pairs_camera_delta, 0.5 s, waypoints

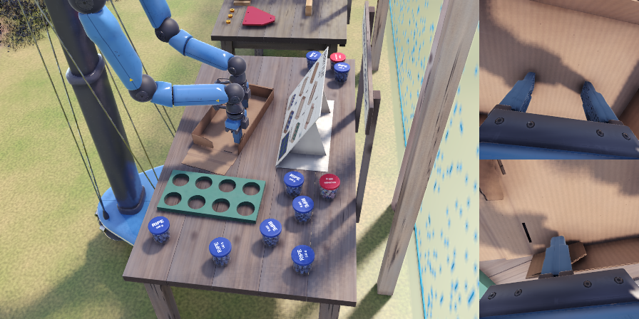R -6 -77 1875, 7 71 70, 42 -66 62, 0. L 5 -205 2022, 7 70 71, 41 -67 62, 76. Base. Camera 1304, -7 -70 -71

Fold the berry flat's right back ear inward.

R: position x=-54 y=+10 z=-43 rotation rx=-0.1 ry=+0.5 rz=-0.5 | L: position x=-1 y=+6 z=+7 rotation rx=-0.3 ry=-0.1 rz=+0.1 grip=+1 | base forward=+0 left=+0 turn_left=+0.0
